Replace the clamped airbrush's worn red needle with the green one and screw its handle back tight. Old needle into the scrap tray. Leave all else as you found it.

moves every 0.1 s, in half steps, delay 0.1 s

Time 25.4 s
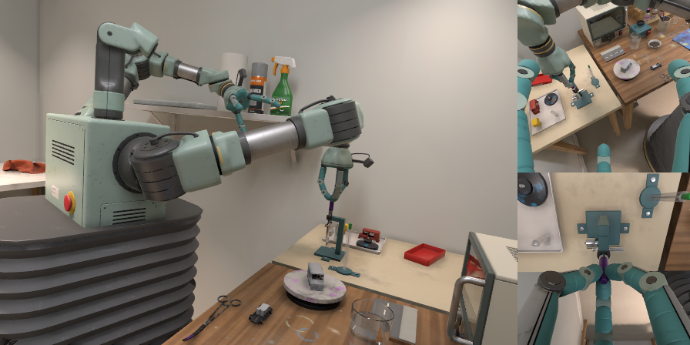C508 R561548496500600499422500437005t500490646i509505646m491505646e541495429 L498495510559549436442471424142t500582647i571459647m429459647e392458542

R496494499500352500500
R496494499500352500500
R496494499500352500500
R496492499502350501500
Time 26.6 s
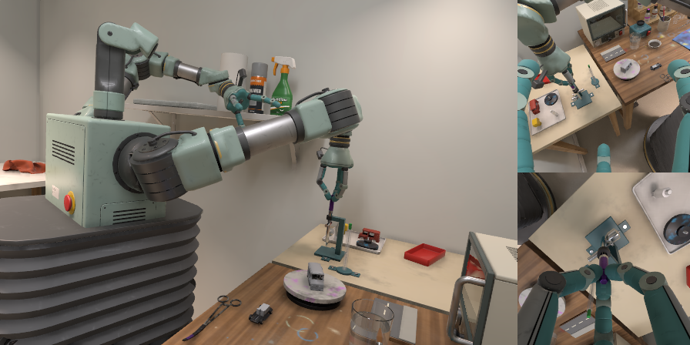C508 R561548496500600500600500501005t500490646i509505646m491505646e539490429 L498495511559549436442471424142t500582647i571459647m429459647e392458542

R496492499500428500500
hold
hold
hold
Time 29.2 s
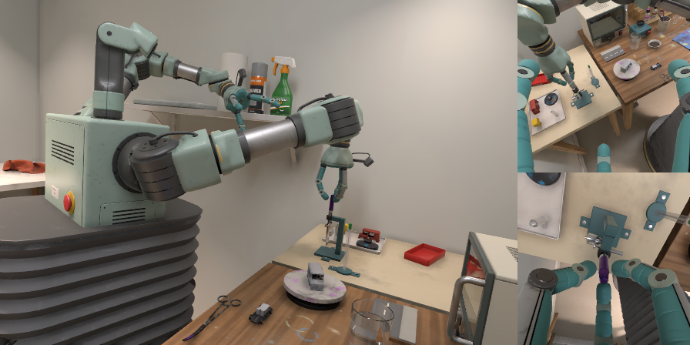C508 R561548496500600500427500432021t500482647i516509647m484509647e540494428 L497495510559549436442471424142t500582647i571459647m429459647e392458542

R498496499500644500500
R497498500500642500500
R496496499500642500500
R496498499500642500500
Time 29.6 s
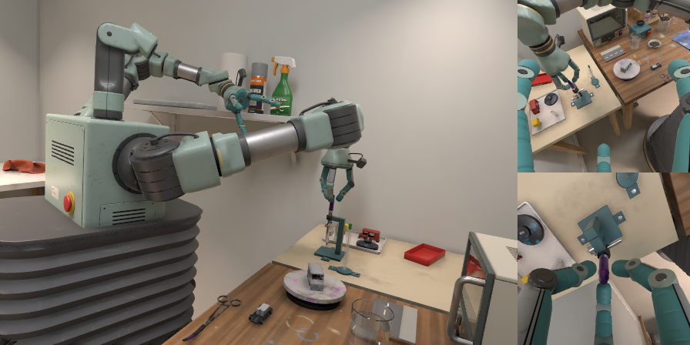C508 R561548496500600500400500505021t500482647i516509647m484509647e541496428 L498495510559549436442471424142t500582647i571459647m429459647e392458542

R497496498500642500500
R498498499500642500500
R498498499500642500500
R498498499500640500500
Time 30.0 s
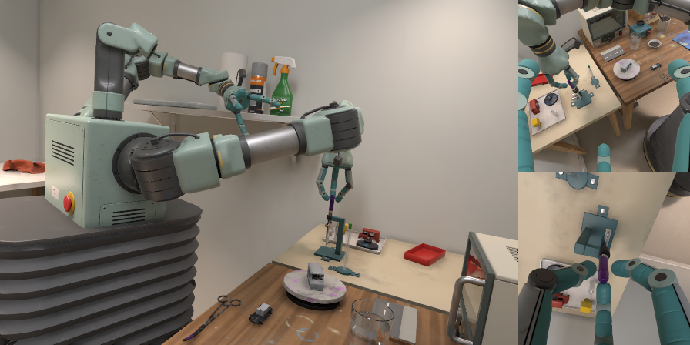C508 R561548496500600500433500574021t500482647i516509647m484509647e542498429 L497495510559549436442471424142t500582647i571459647m429459647e392458542

R496498499500626500500
R496498499500604500500
R496496499500568500500
hold
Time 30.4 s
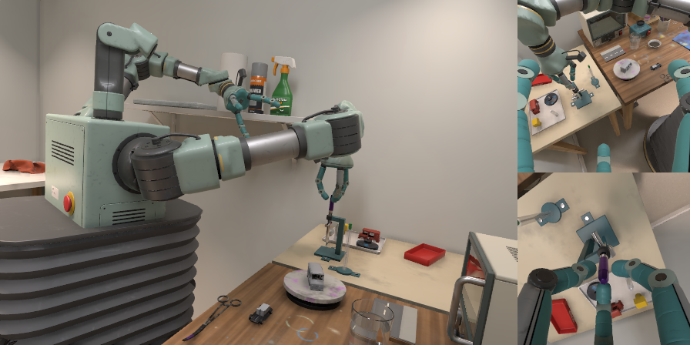C508 R561548496500600500499500600021t500482647i516509647m484509647e542501429 L498495510559549436442471424142t500582647i571459647m429459647e392458542

R498496499
hold
hold
hold
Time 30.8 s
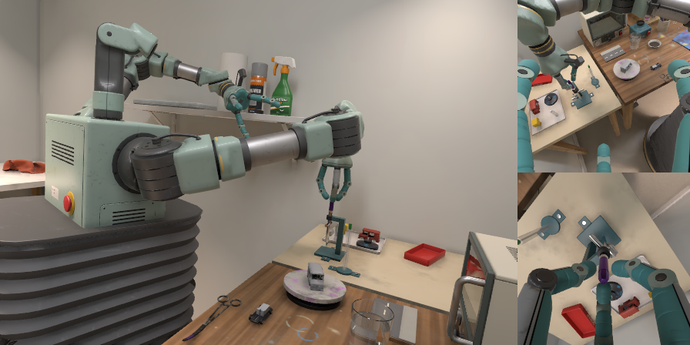C508 R561548496500600500514500599021t500482647i516509647m484509647e542501429 L497495510559549436442471424142t500582647i571459647m429459647e392458542

Rt500505500i495498500m505497500
hold
Rt500505500i495497500m505497500
Rt500505500i495497500m505497500
Rt500505500i495497500m505497500
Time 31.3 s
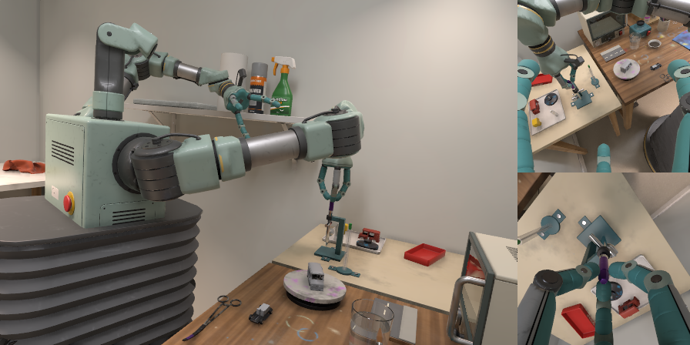C508 R561548496500600500514500599012t500486647i512508647m488507647e542501429 L497495510559549436442471424142t500582647i571459647m429459647e392458542

R497498498500496500500t500501500i495497500m501499500
R497498498500472500500t500504498i495497497m506496496
R498498499500442500500t500512493i486492490m516491489
R498498499500406500500t500518489i480488484m523487483
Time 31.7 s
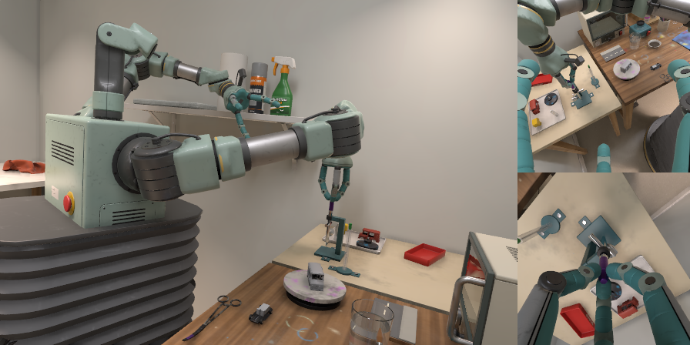C508 R561548496500600500510500599008t500488647i509506648m489506648e542501429 L497495510559549436442471424142t500582647i571459647m429459647e392458542

R498496499500382500500t500514492i484490488m519490488
R498496499501366498500i484490489
R497496500501360498500i483489489m519490488
R496494499500358500500t500516491i481488486m521488485
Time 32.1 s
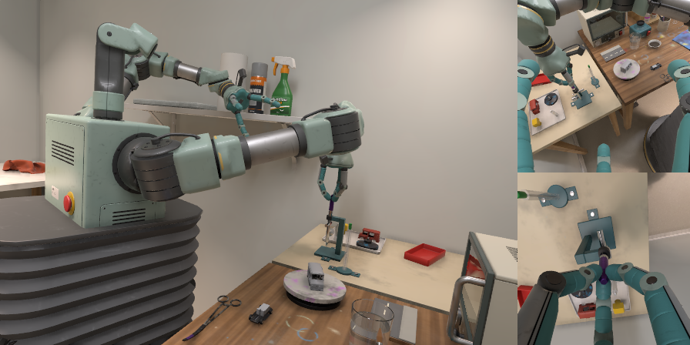C508 R561548496500600500454500589005t500490646i509506646m491505646e542499429 L498495510559549436442471424142t500582647i571459647m429459647e392458542

R498494499500358500500t500517490i479486484m523487483
R497494500500358500500t500518489i478486483m524487482
R497494498500358500500
R497494498500358500500m524487483
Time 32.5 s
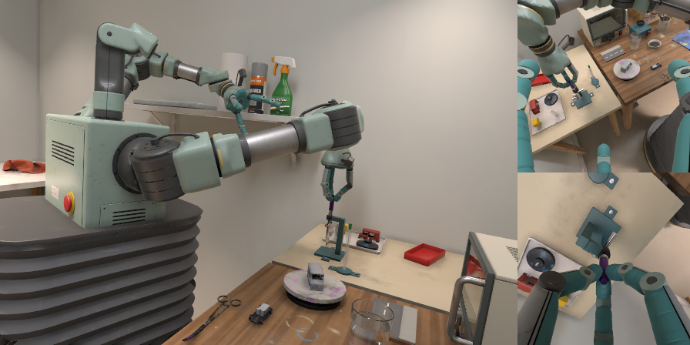C508 R561548496500600500404500529005t500490646i509506646m491505646e541497429 L498495511559549436442471424142t500582647i571459647m429459647e392458542

R496494499500358500500
R496494499500358500500
R496494499501356498500
R497494498501356498500
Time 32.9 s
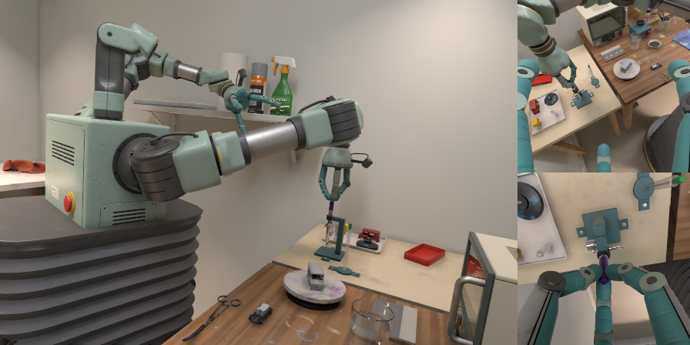C508 R561548496499600499412499452005t500490646i509506646m491505646e540495429 L498495511559549436442471424142t500582647i571459647m429459647e392458542

R497494498500356500500
R498494499500358500500
R497494500500358500500
R497494498500358500500
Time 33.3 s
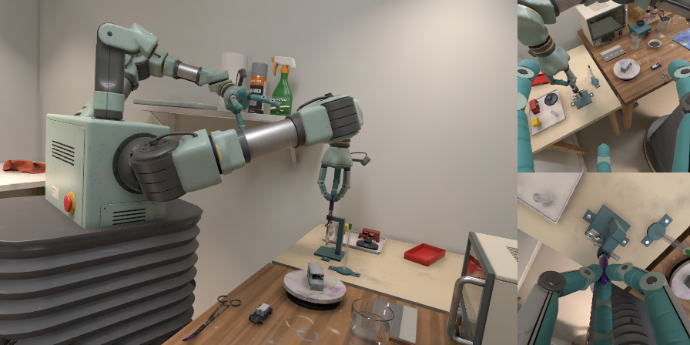C508 R561548496500600499473499404005t500490646i509506646m491505646e540493429 L498495511559549436442471424142t500582647i571459647m429459647e392458542

R497492498501358498500
R497492498501358498500
R498492499500356500500
R498492499500356500500
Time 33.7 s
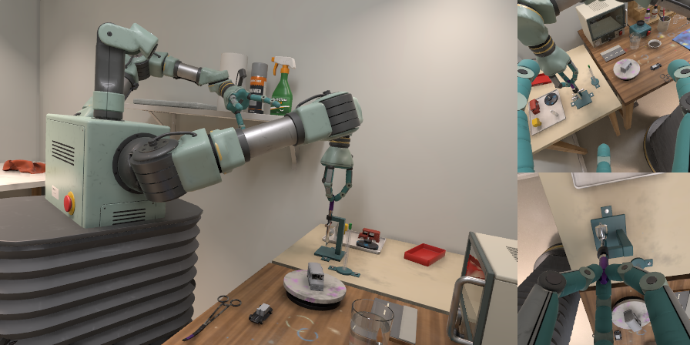C508 R561548496500600500550500413005t500490646i509506646m491505646e539491429 L498495511559549436442471424142t500582647i571459647m429459647e392458542

R497492500500358500500
R496492499501358498500
R497492498501360498500
R497492498500374500500
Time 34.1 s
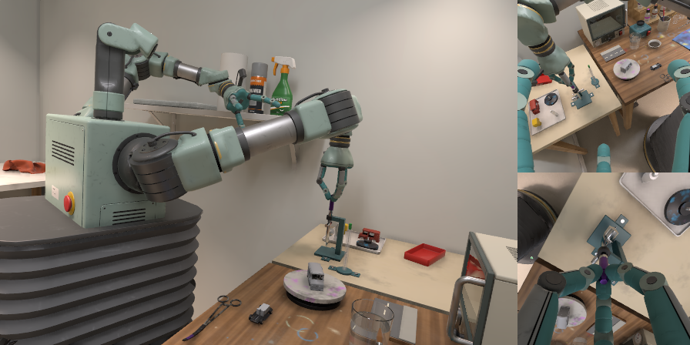C508 R561548496500600500597500475005t500490646i509506646m491505646e539490429 L498495510559549436442471424142t500582647i571459647m429459647e392458542

R498492499500396500500
R497492500500432500500
hold
hold
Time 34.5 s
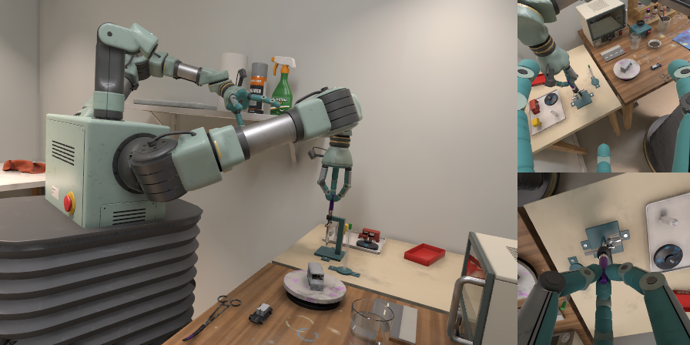C508 R561548496500600500593500535005t500490646i509505646m491505646e538490429 L498495511559549436442471424142t500582647i571459647m429459647e392458542

hold
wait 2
R497494498t500509495i488492492m513493492
R497496498500504500500t500501500i499500500m501500500
R497496498500528500500t500499500i501501500m499501500
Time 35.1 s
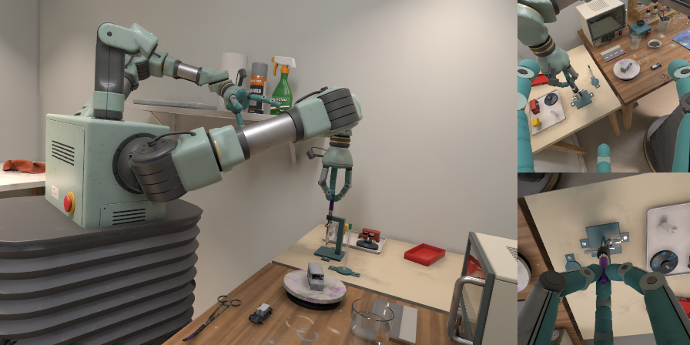C508 R561548496500600500591500541005t500489646i509505646m491505647e538490429 L498495510559549436442471424142t500582647i571459647m429459647e392458542

R496498499500558500500t500498500i502501500m498501500
R497498500500592500500t500497499i503502499m497502499
R498500499500616500500t500494499i505503499m495503499
R498498499500630500500t500494500i505503500m495503499
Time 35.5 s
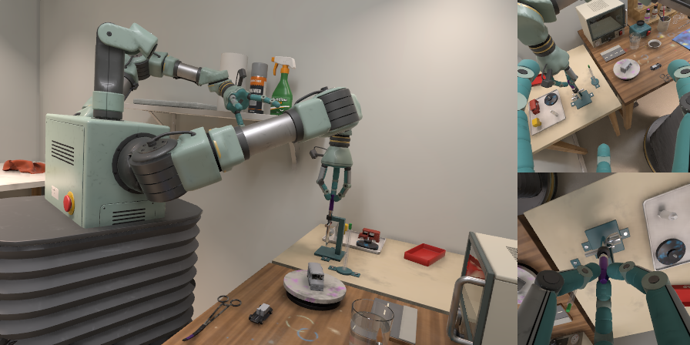C508 R561548496500600500599500516011t500487646i511507646m488507647e538490429 L497495510559549436442471424142t500582647i571459647m429459647e392458542

R497498498500636500500t500496500m496502500
R497498498500638500500
R497498498500638500500
R497498498500638500500
